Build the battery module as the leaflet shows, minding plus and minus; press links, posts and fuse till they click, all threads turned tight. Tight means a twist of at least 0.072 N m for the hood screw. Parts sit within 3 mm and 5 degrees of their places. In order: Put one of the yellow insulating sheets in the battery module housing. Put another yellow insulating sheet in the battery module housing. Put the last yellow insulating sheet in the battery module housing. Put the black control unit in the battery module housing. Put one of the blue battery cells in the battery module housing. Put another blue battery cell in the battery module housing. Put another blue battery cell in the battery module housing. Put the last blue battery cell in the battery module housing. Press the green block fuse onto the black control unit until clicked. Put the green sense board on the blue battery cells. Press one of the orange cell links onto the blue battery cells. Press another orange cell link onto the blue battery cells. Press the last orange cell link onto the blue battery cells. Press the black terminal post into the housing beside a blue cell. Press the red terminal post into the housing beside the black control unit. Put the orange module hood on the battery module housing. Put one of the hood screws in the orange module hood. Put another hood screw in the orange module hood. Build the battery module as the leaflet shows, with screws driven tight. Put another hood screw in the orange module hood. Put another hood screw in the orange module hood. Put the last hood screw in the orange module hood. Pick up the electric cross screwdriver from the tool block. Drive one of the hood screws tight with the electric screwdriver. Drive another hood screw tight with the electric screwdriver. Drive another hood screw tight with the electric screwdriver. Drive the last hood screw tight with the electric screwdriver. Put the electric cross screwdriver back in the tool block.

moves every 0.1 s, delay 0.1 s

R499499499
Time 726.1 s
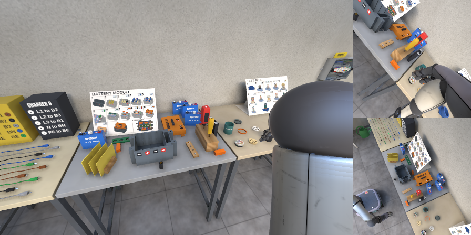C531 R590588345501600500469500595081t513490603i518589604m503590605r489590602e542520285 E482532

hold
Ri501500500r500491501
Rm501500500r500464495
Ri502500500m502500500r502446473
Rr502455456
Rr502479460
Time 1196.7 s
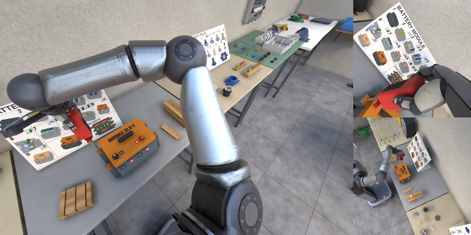C548 R420585326507600506436500577035t521515604i518563606m503561605r489559602e507533320 E452549

R500500499
R501501499
R500502499
R500502498
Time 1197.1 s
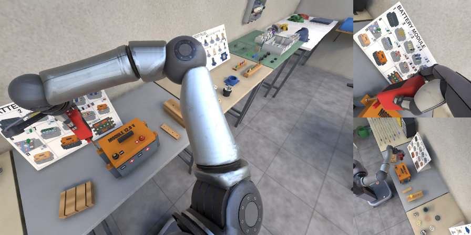C548 R420586326507600506436500577035t521515604i518563606m503561605r489559602e507533320 E452549

R500502498
R500502498
hold
hold
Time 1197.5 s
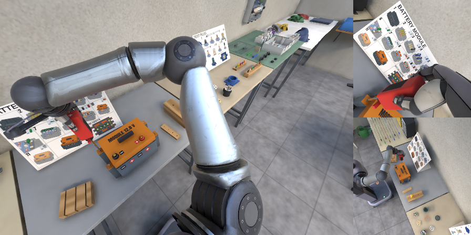C548 R420587326507600506436500577035t521515604i518563606m503561605r489559602e506533320 E452549

hold
R500503499m500490497r501493497
R500505499
R500506499
R500506500500501500500
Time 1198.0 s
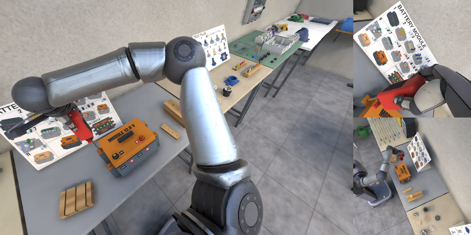C548 R420587326507600506436500577034t521515604i518563606m502561605r489559601e506533320 E452549

R500507501
R499507501500501499500
hold
R500507500m501491498r501494498
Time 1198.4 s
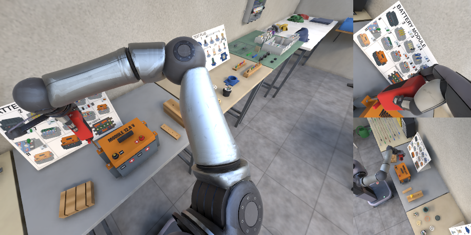C548 R419588327506600506437499577034t521515604i518563605m502561605r489559601e506533321 E452549

hold
R500507501500501499500i500476493r501494498
R500508501
Rt501541483i499477493m501489497r500493498
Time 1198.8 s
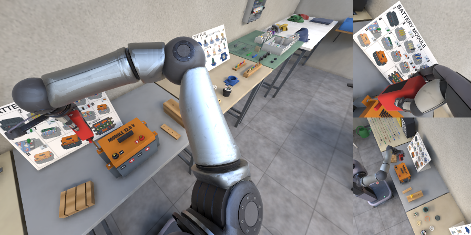C548 R419588327506600506436499577035t516515604i520563606m502563606r489562601e506533321 E452549

R500507501t504541483i498479494r500493498
R500507501500502499500t509542483i497482495m500488497
Rt513543482r501492498
R498500501500500500500t516544482i497485496m499487497r501492498
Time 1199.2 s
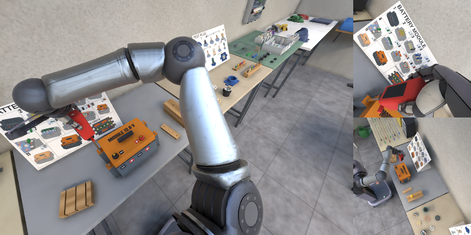C548 R419588327506600506436499577036t507513604i521559605m504564606r488565601e505533321 E452549

Rt518544481
Rt519544481
hold
Rt518544480i497484495r500492499
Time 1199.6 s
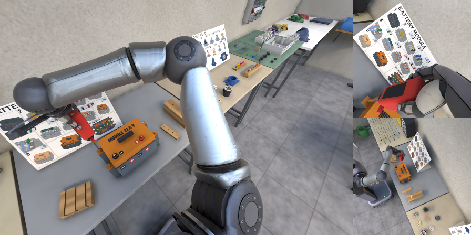C548 R419587326506600506435499576036t509513604i521559605m503564606r488565601e506533320 E452549

hold
R499500499500498499500
R499500499500494499500
R499499499500490500500i497482495m499486496
R499499498500488500500
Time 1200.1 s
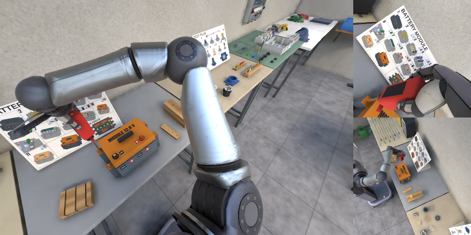C548 R419587326506600506430500572036t512513604i521561605m503564606r488564601e507533321 E452549

R499499498500488500500t515543481i497480494m499486496
R499498498500488500500
R499498497500488500500
R499498497500488500500i497478493m500488496r501494498
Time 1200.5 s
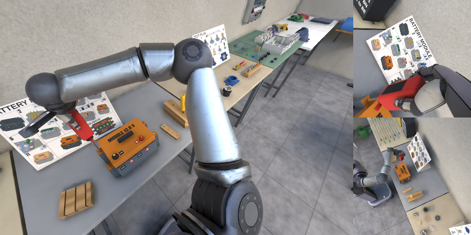C548 R419587326505600507420500559036t518514604i520562606m502563606r487562601e510535322 E452549

R499496497501490500500
R499494498501494500500t508541481i497476492r501494499
R499492498501497500500
R499489498
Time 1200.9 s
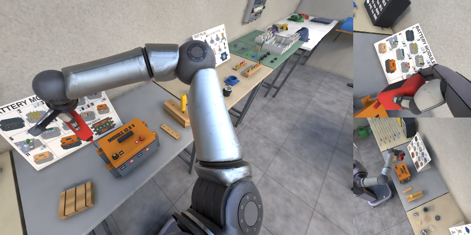C548 R419587326505600508413500549035t523516604i518563606m501562606r487560601e512536323 E452549

R500488498500500501500e502500501
R500486498e501500500
R500486497t495540483i499475492m502487496r502495500
hold
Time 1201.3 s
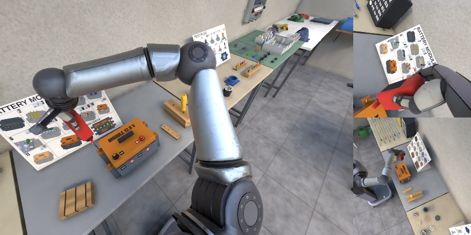C548 R420587326505600507412501547034t524516604i518563606m501562606r487559601e513537324 E452549

hold
Ri500474492r502494498
hold
hold
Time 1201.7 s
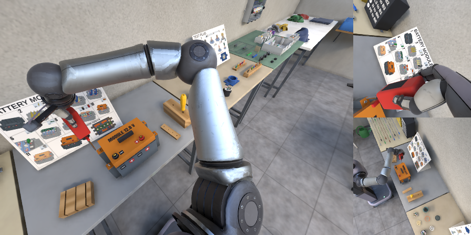C548 R419583326504600508412499548034t522516604i516563606m502561606r489559602e513536324 E452549

R500500499500501500500
R501498497500500500500
R506489493501495500500
R511481488501487500500
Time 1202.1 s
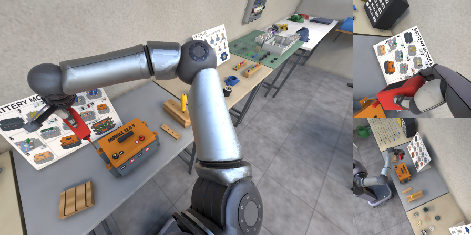C548 R419584326504600507413500549034t522516604i516563606m502561606r489559602e513536324 E452549

R522479477501474501500
R532483467501462501500
R539490460502454500500e542520514
R540497460502453500500e538525514
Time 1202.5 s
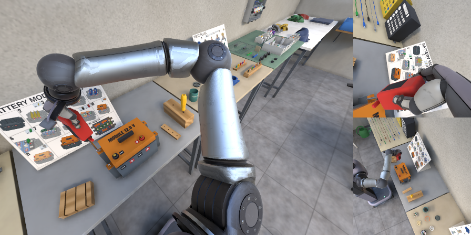C548 R425579320501600509403499526034t522516604i516563606m502561606r489559602e521537325 E452549

R531510468502463500500
R519521480501477500500
R508521489500489500500r501495499
hold
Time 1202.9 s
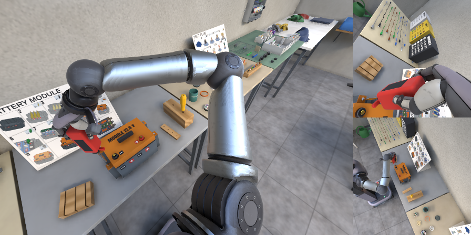C548 R436582309496599511402498480034t522516604i516563606m502561606r489559602e531544329 E452549

hold
hold
hold
R500499498
hold
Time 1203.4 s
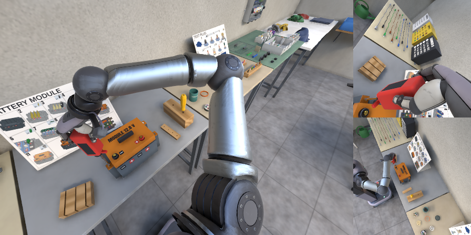C548 R436584308496599511402498478034t522516604i516563606m502561606r489559602e532546330 E452549

R499500499
R499500499
R499501499
R499501499
R499502499
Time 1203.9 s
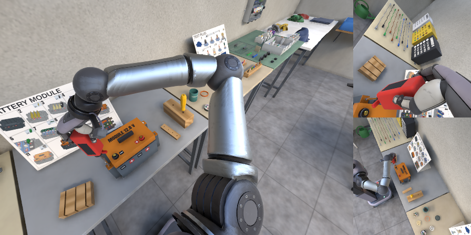C548 R436585309496599511402498478034t522516604i516563606m502561606r489559602e532546330 E452549

R500502499
R500503499
R500502498
hold
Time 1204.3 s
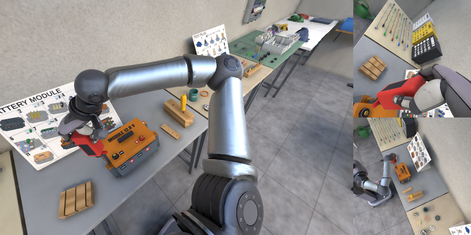C548 R436586309496599511402498478034t522516604i516563605m502561606r489559602e532546330 E452549

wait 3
R499503500
R499505500t496540483i501474492r500495499
R499506500
R498506499500501499500
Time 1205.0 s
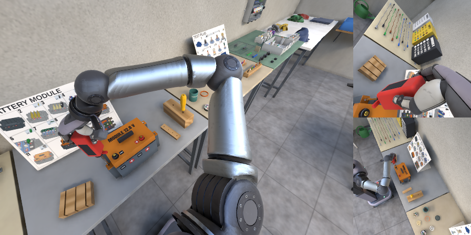C548 R436586309495599511402498478034t522516604i516563606m502561606r489559602e532546330 E452549

hold
R498507500
hold
hold
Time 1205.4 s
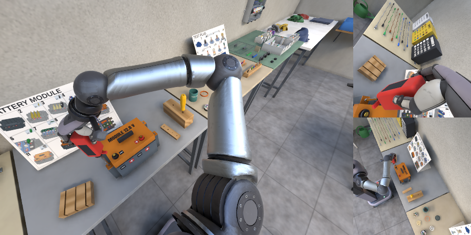C548 R435586309496599511402498479034t522515604i518563606m502561605r488559602e531546331 E452549

R499506500500501499500
R499507500
hold
hold
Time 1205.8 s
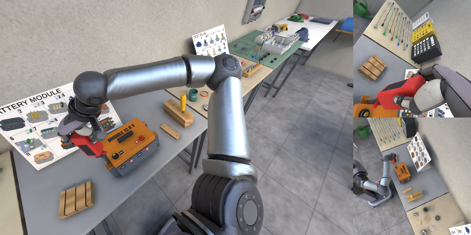C548 R435587309496599511402498479034t522515604i518563606m502561605r488559602e531546330 E452549

R499506500500501500500
R499507501
hold
R499506500500501499500
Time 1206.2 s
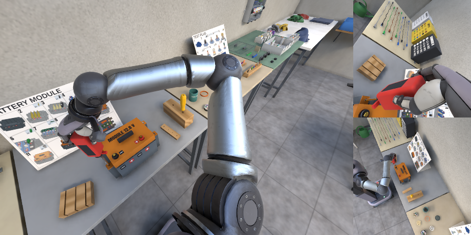C548 R435587309495599511402498480034t522515604i518563606m502561605r488559602e531546330 E452549

R499506500
R499507500
hold
hold
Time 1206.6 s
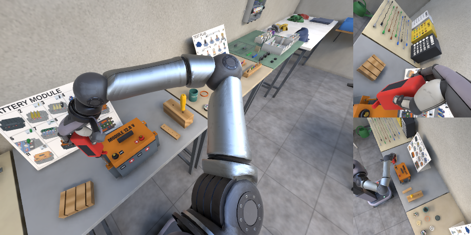C548 R435587309496599511402498481034t522515604i518563606m502561605r488559602e531546330 E452549

hold
R499507501500501499500
hold
hold
